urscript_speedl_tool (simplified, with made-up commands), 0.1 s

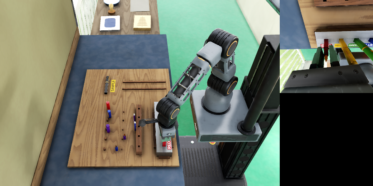R 99 966 644, 0 100 0, -16 0 99, 19. Base. Camera 1088, -1 73 68, 100 1 0

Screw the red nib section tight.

speedl(in_tool([-0.001, -0.001, -0.007, 0.01, 0.00, -2.27]), a=5)
rq_move(204)
set_base([0.000, 0.000, 0.00])
